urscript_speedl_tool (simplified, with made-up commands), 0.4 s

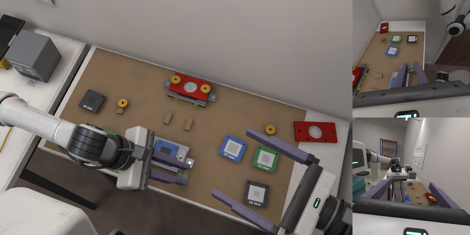R 90 616 158, -84 7 53, 53 1 85, 128. L -14 776 174, 68 73 -7, -11 0 -99, 26. Camera 844, -4 92 38, 100 4 0

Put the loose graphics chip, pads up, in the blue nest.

right: speedl(in_tool([0.000, 0.000, 0.000, 0.00, 0.00, 0.00]), a=5)
right: rq_move(0)
left: speedl(in_tool([-0.090, -0.127, -0.064, -0.35, 0.00, 0.37]), a=5)
left: rq_move(211)
